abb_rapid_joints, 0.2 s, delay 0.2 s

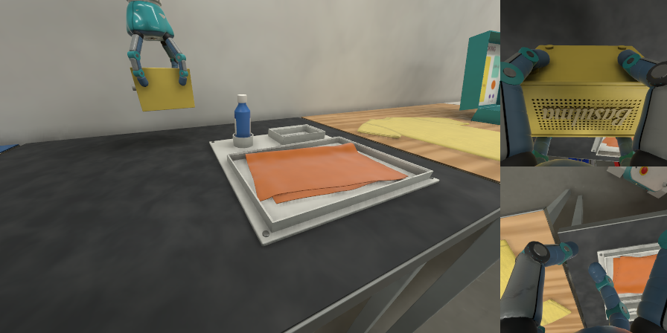R joints 92 87 -69 119 110 -93 -15, 391 -330 183, -1 0 -100, 37 93 0, 19, tips 0 -16 123, 96 0 109, 0 16 123, -95 0 110. L joints 94 62 -75 80 -79 94 36, 548 303 157, 0 0 -100, 100 -5 0, 89, tips 0 51 123, 51 0 123, 0 -51 123, -52 0 123. Torso joints 328. Base. Head 12 29. Camera 168 18 164, 86 18 -48, 20 -98 0
T_ROB_R: MoveAbsJ [92.1,87.3,-69.1,118.8,109.7,-93.4,-15.1], vmax, fine, tool0;
T_ROB_R: g_MoveTo 19.3;
T_ROB_R: Set_thumb [0.0,-16.4,123.0];
T_ROB_R: Set_index [95.9,0.0,108.8];
T_ROB_R: Set_middle [0.0,16.2,122.9];
T_ROB_R: Set_ring [-94.8,0.0,109.9];
T_ROB_L: MoveAbsJ [94.0,61.6,-75.2,79.8,-79.2,94.0,35.6], vmax, fine, tool0;
T_ROB_L: g_MoveTo 88.8;
T_ROB_L: Set_thumb [0.0,51.0,123.2];
T_ROB_L: Set_index [50.7,0.0,123.1];
T_ROB_L: Set_middle [0.0,-51.3,123.5];
T_ROB_L: Set_ring [-52.0,0.0,123.1];
Set_torso [328.1];
Set_base [0.0,0.0,0.0];
Set_head [11.6,28.6];

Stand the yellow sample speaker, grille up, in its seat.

T_ROB_R: g_MoveTo 19.6;
T_ROB_R: Set_thumb [0.0,-16.2,123.5];
T_ROB_R: Set_index [96.0,0.0,108.7];
T_ROB_R: Set_middle [0.0,16.8,123.2];
T_ROB_R: Set_ring [-96.9,0.0,107.8];
T_ROB_L: MoveAbsJ [100.9,53.4,-75.2,69.5,-77.6,99.1,51.0], vmax, fine, tool0;
T_ROB_L: g_MoveTo 74.1;
T_ROB_L: Set_thumb [0.0,23.6,118.6];
T_ROB_L: Set_index [7.7,-3.0,111.1];
T_ROB_L: Set_middle [0.0,-5.8,109.6];
T_ROB_L: Set_ring [-8.0,-3.0,111.2];
